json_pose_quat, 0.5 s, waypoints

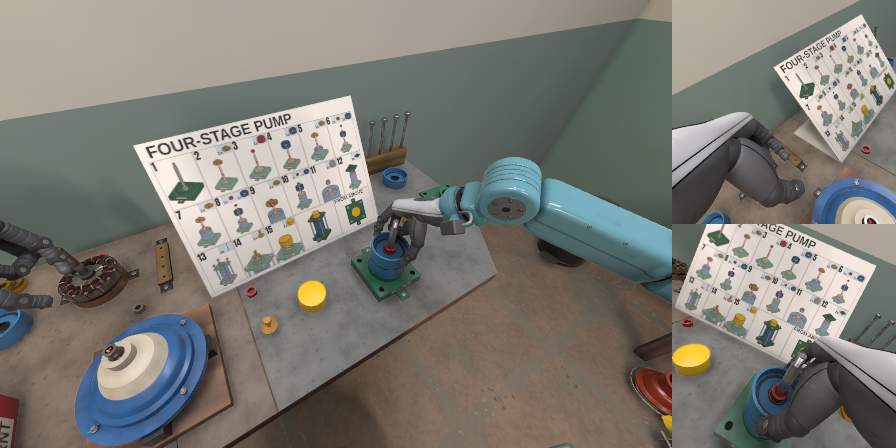R 472 -185 92, -10 32 -94, 95 31 0, 46, tips 15 7 124, 15 90 126, 7 45 62. L 419 300 202, 0 -34 -94, -100 0 0, 19, tips 15 -23 124, 15 -70 125, 7 -43 74. Base. Camera 181 -16 482, 68 -14 -72, -20 -98 0
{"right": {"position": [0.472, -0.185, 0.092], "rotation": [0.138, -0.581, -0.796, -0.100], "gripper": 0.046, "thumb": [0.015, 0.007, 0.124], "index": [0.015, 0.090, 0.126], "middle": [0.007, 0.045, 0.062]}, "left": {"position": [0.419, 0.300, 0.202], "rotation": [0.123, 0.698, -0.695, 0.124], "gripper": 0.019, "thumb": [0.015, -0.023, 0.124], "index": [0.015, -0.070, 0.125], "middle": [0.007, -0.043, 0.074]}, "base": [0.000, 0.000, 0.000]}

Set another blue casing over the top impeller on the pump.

{"right": {"position": [0.472, -0.185, 0.088], "gripper": 0.030, "thumb": [0.014, 0.014, 0.124], "index": [0.015, 0.083, 0.126], "middle": [0.007, 0.045, 0.063]}, "left": {"thumb": [0.014, -0.022, 0.124]}}
